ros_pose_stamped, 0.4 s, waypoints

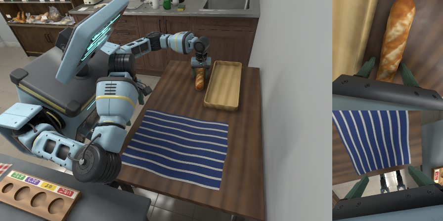R 363 -38 192, 0 0 -100, 0 -100 0, 110. L 507 517 17, -1 1 -100, -99 -17 1, 67. Base. Camera 699 -502 705, -29 67 -68, 94 33 -8
right_pose: {position: {x: 0.3626, y: -0.0376, z: 0.1922}, orientation: {x: 1.000, y: 0.000, z: -0.002, w: 0.000}}
right_gripper: {position: 0.1100}
left_pose: {position: {x: 0.5069, y: 0.5167, z: 0.0167}, orientation: {x: -0.765, y: 0.644, z: 0.005, w: 0.001}}
left_gripper: {position: 0.0672}
base: {forward: 0.0000, left: 0.0000, turn_left: 0.000}

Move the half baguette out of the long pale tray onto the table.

left_pose: {position: {x: 0.5069, y: 0.5168, z: 0.0167}, orientation: {x: -0.765, y: 0.644, z: 0.004, w: 0.001}}
left_gripper: {position: 0.0612}
base: {forward: -0.0003, left: 0.0002, turn_left: 0.000}
